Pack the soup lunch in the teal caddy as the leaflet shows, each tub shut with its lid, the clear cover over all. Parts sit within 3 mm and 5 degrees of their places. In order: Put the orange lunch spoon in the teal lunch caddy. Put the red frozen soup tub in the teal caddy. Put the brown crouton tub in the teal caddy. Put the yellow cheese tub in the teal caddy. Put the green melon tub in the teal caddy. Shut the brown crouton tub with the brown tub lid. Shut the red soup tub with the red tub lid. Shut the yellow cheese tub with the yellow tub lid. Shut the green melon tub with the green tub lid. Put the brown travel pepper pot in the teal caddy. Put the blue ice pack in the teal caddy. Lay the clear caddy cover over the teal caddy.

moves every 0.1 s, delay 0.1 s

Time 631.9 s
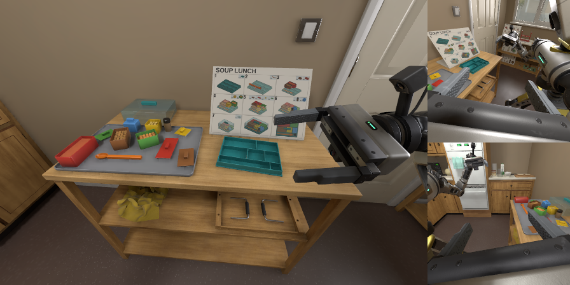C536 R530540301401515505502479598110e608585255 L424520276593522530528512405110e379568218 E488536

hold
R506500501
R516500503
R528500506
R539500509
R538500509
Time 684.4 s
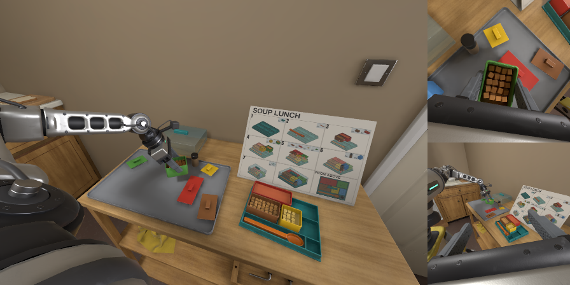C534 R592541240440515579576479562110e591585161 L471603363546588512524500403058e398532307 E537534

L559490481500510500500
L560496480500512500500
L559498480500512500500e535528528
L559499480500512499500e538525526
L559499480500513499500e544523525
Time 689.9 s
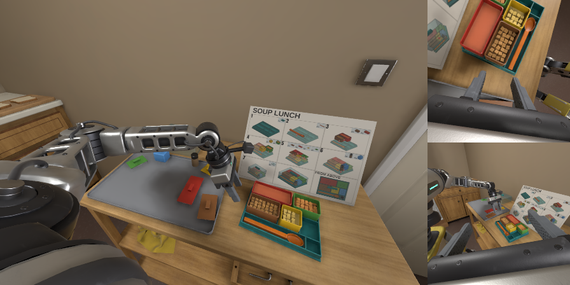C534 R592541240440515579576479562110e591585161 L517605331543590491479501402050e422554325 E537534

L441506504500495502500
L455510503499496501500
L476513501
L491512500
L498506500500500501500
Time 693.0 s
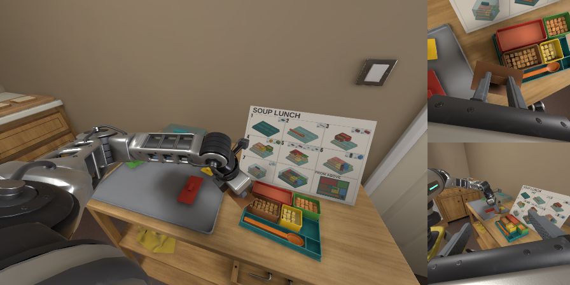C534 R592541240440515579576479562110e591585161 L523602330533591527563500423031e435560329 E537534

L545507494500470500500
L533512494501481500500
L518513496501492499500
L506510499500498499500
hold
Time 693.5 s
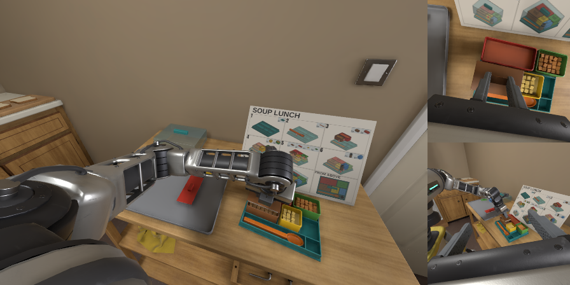C534 R592541240440515579576479562110e591585161 L542606328518590539590501456031e465570328 E537534

hold
hold
L500505499499500500500
L499510499
L499512499
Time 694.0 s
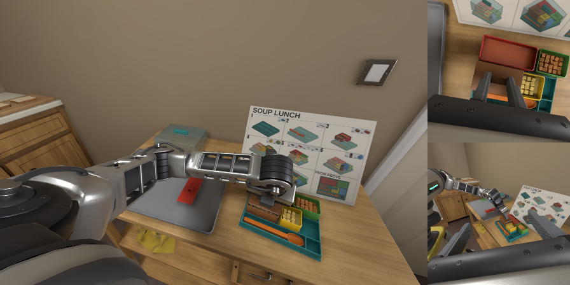C534 R592541240440515579576479562110e591585161 L543609327518591538590500457031e465571328 E537534

L500511500
L500507500
hold
hold
L500500500500500500500
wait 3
L500500500500500500510
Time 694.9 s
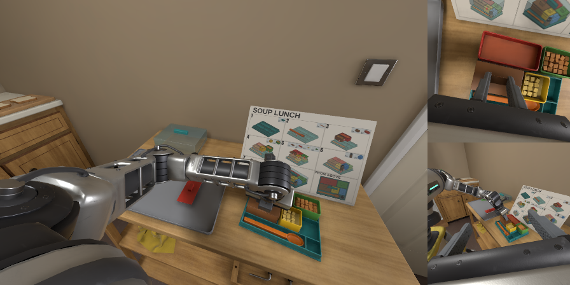C534 R592541240440515579576479562110e591585161 L542612327518591538590500457031e464572327 E537534

hold
hold
hold
L500497500
L500489500
L496482503
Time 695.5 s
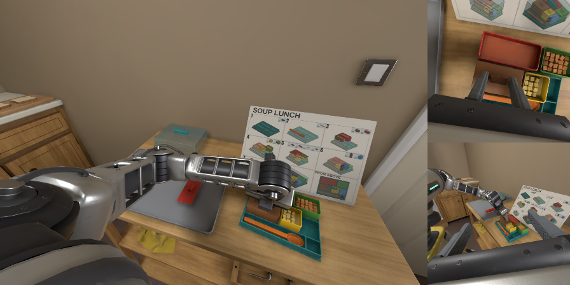C534 R592541240440515579576479562110e591585161 L542611327518591538590500457041e464572327 E537534

L486479510499499500500
L473481520499498501500
L460487528500497500500
L451494532500497500500
L445499530500496500500
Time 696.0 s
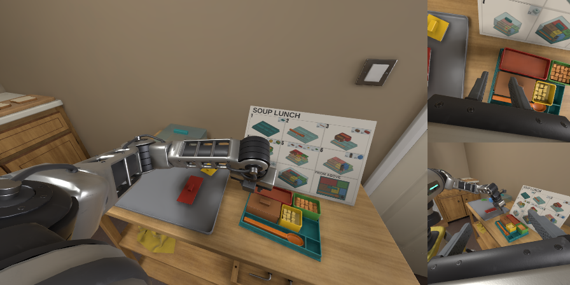C534 R592541240440515579576479562110e591585161 L529602337517591539592500460041e453567330 E537534

L442500522500495500500
L439500512500495500500
L437500503500495500493
L437501495500496501500
L442504492500496501500
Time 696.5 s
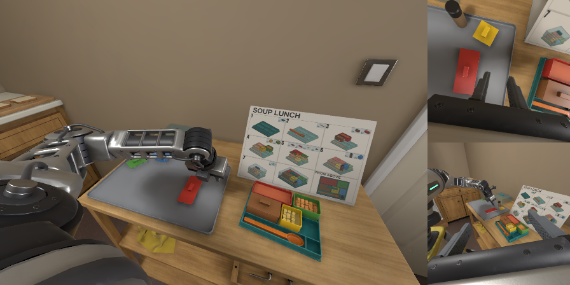C534 R592541240440515579576479562110e591585161 L497602345514591540595500467034e420555324 E537534

L451511495500497500500
L464516500500498500500
L481518505
L494515507
L499509504
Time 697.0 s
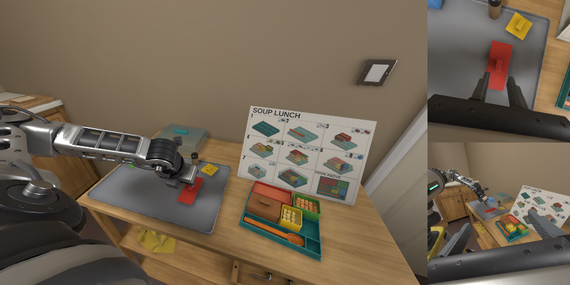C534 R592541240440515579576479562110e591585161 L478609344512591540596500471034e402539312 E537534

hold
hold
hold
L502507505
L503515510500499500500
L504522513
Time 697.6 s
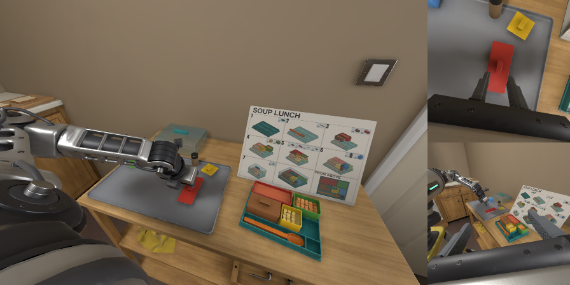C534 R592541240440515579576479562110e591585161 L478611346512591541596500471034e403541313 E537534

L504524513
L503519510
L502513507
L501507504
L501503501500500500466
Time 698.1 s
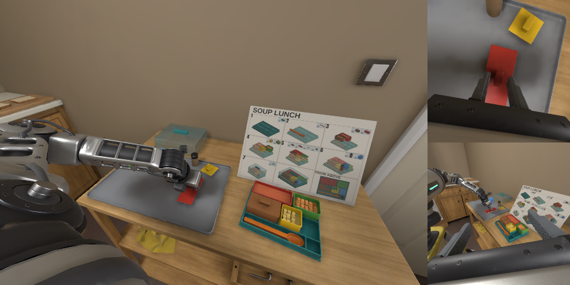C534 R592541240440515579576479562110e591585161 L480621351512591540596500472034e407548315 E537534

hold
hold
hold
L500498500
L500489500
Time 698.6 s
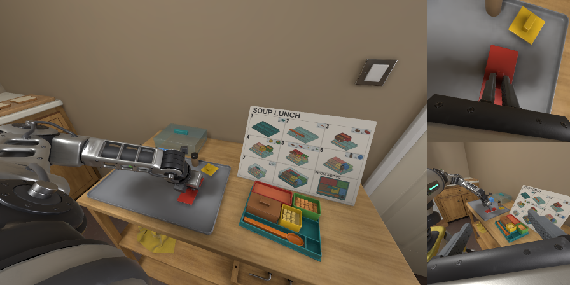C534 R592541240440515579576479562110e591585161 L480622352512591540596500472013e407548315 E537534

L502478500500502500500
L511464499500510500500
L522456498500519500500
L536460495500528500500
L547470493500534500500
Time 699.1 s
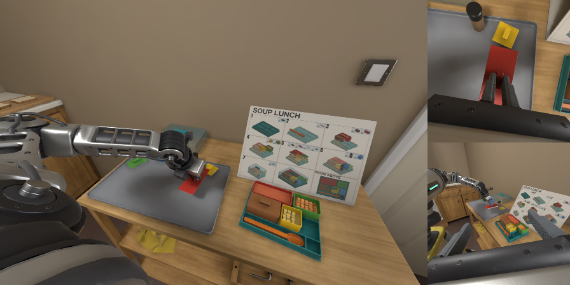C534 R592541240440515579576479562110e591585161 L487606351519591538589500454013e406544315 E537534

L552480493500536500500e525514519
L551488493500536499500e529515519
L549493492500536499500
L548497491499536500500
L548499492500536500500
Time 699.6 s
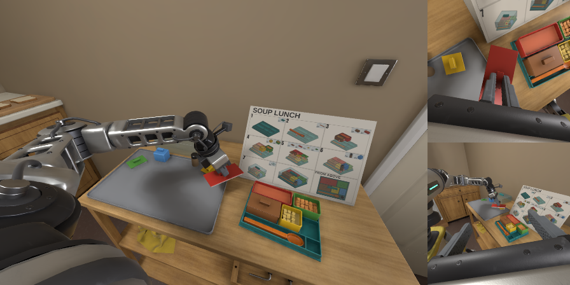C534 R592541240440515579576479562110e591585161 L513598346538591517541500409013e419552324 E537534

L548501491500535499500
L550501491500535499500
L552502491501535500500
L554504491501532500500
L551507491500527499500
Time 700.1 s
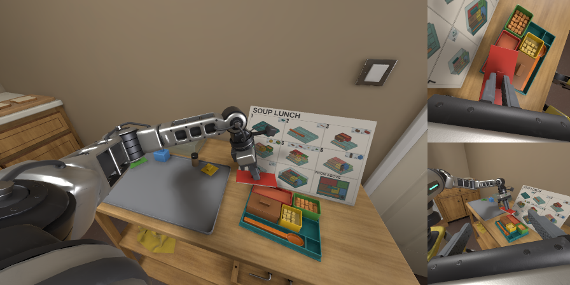C534 R592541240440515579576479562110e591585161 L540599341541591490478499403013e445560332 E537534

L536511494500517499500
L518513497501507500500
L506508500
hold
L500501500
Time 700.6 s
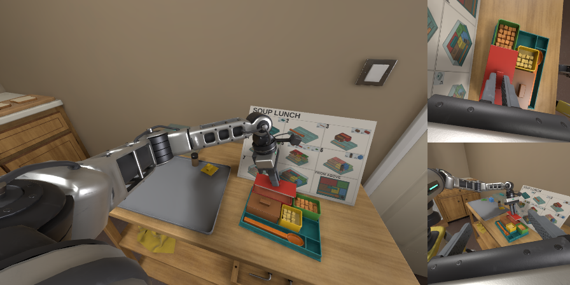C534 R592541240440515579576479562110e591585161 L554603339538591482458500409013e463562332 E537534

hold
hold
hold
L499503500500500499500
L498507499500501499500
L498511499
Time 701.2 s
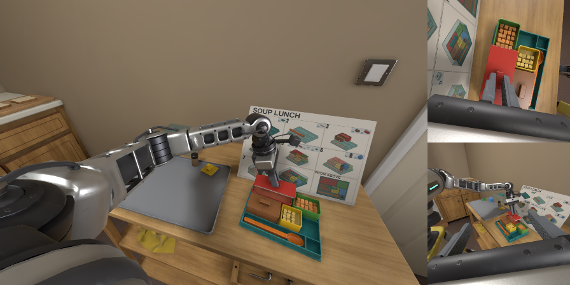C534 R592541240440515579576479562110e591585161 L553604339539591482458500409013e463562332 E537534

L499513500
L500513500
L500511500
L500510500
L500509500
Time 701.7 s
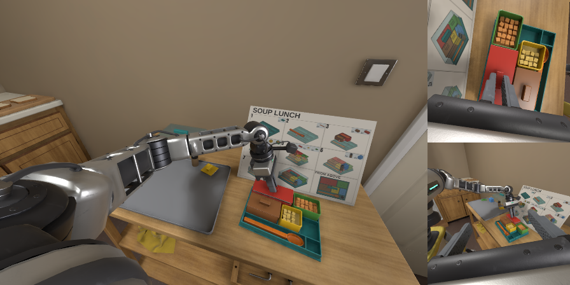C534 R592541240440515579576479562110e591585161 L553610339538591482457500410013e462565331 E537534

hold
L500502500
hold
hold
L500500500500500500500
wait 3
L500500500500500500511
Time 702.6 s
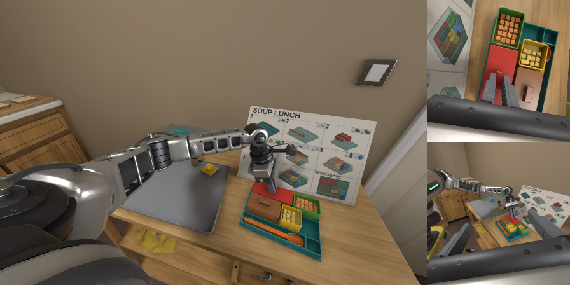C534 R592541240440515579576479562110e591585161 L553612339538591482457500410013e462566331 E537534

hold
hold
hold
L500497500
L500488500
L493481504499497499500
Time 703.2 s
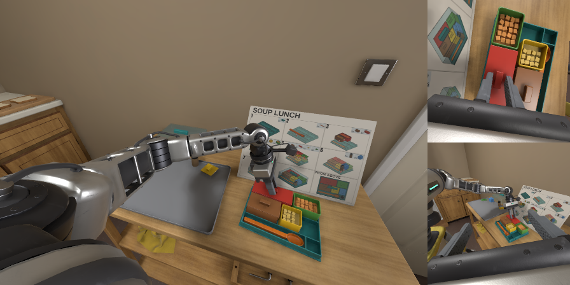C534 R592541240440515579576479562110e591585161 L553611339538591482457500410024e462565331 E537534

L477479511499491499500
L462483518500482500500
L453489522500473499500
L451494524499467499500
L452498524499465499500
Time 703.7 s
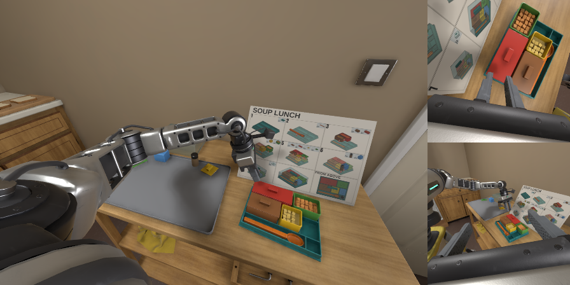C534 R592541240440515579576479562110e591585161 L536602347543590495487500401024e446561332 E537534

L455499523500465499500
L456500522500465499500
L455501523500464499510
L453503524501464499500
L452506526501466499500
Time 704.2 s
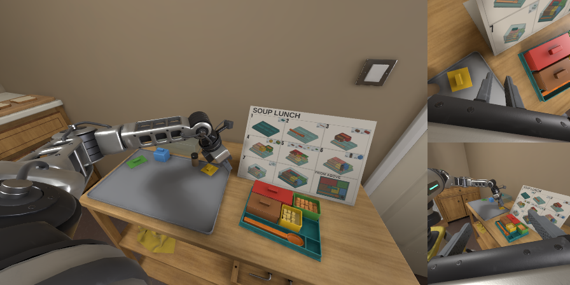C534 R592541240440515579576479562110e591585161 L512602360540589523551500414024e423556325 E537534

L454511528500470499500
L461515527500476500500
L478517520501486500500
L494515511501495500500
L500509504
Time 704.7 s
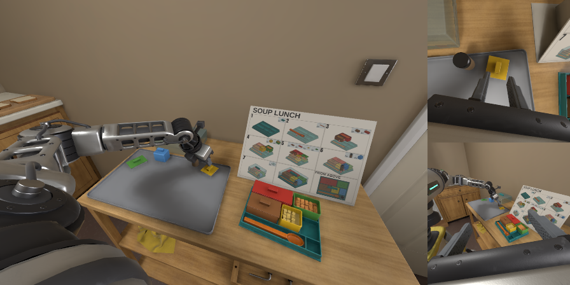C534 R592541240440515579576479562110e591585161 L493609372528588538581500442034e413551320 E537534

hold
L500500500500500500500
hold
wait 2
L503507503500500501500
L506515507
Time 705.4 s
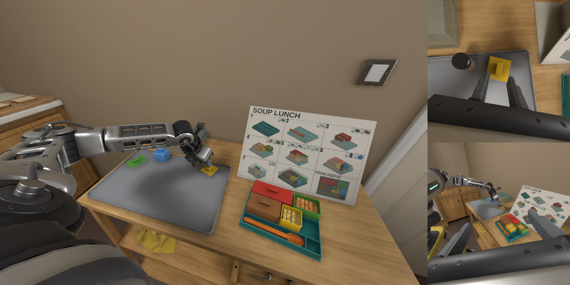C534 R592541240440515579576479562110e591585161 L493610373528588538582500442034e414552320 E537534

L508521509
L508523510500499500500
L506519508
L504513506
L502506503
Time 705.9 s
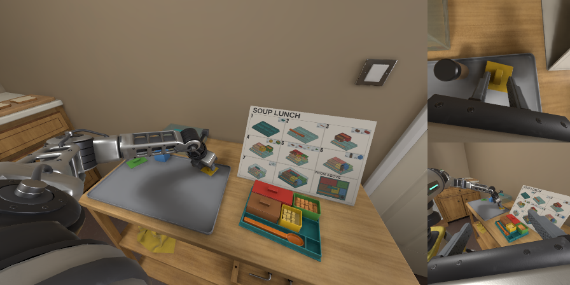C534 R592541240440515579576479562110e591585161 L497620377527588538582500443034e420559322 E537534

L501503501500500500466
hold
hold
hold
L500499500
L500490500
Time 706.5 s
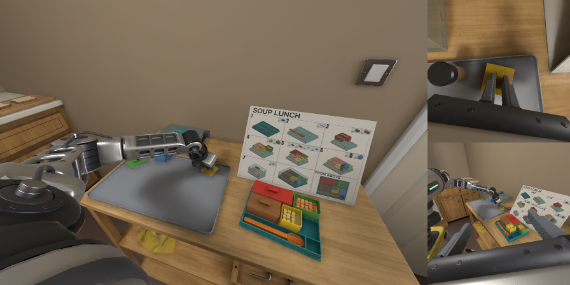C534 R592541240440515579576479562110e591585161 L498622378527588538582500443013e421560323 E537534

L501479499500501500500
L507465494500506500500
L516457487500513500500
L528459476500520500500
L539467466500525500500e513495509
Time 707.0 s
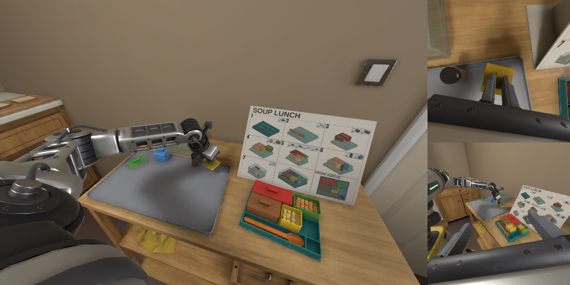C534 R592541240440515579576479562110e591585161 L501609375530588536576500435013e420556323 E537534

L546478459499529500500
L549487456499532500500
L550494454499533500500
L549498454500534500500
L548500454500534499500
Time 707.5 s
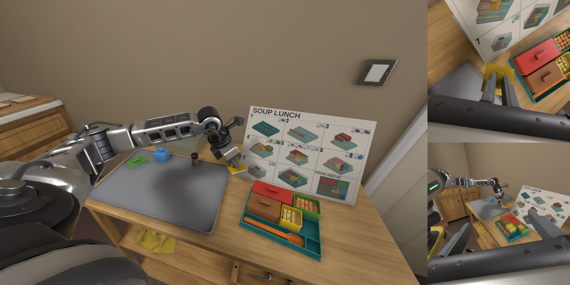C534 R592541240440515579576479562110e591585161 L525598354544589515532500405013e431558328 E537534

L548500454499533499500
L548501454499531500500
L547503455500529500500
L544505458500524499500
L538507464500518499500
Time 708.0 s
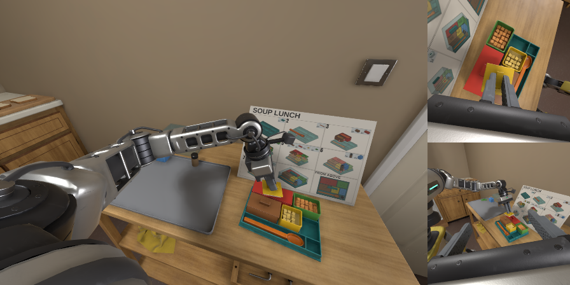C534 R592541240440515579576479562110e591585161 L550598329545589487473499404013e455563332 E537534

L526510476500510500500
L513513487500504500500
L505509495
hold
hold
